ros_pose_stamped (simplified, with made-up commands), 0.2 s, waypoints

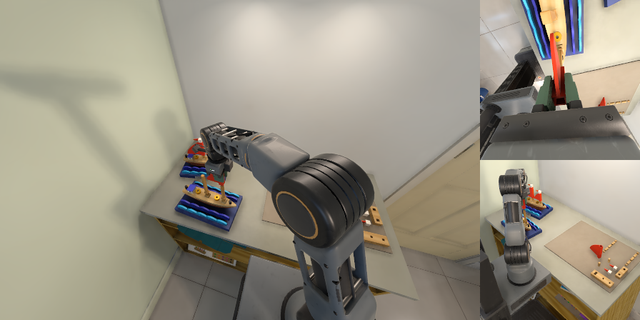R 369 365 1075, 0 0 -100, 100 -8 0, 19. Base. Camera 18 189 1556, 67 19 -71, 27 -96 0
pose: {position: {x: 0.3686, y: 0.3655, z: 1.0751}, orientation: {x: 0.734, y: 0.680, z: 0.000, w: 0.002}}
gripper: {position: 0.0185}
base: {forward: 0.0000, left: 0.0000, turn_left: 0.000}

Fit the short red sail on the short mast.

pose: {position: {x: 0.3676, y: 0.3654, z: 1.0680}, orientation: {x: 0.734, y: 0.679, z: 0.000, w: 0.001}}
gripper: {position: 0.0001}
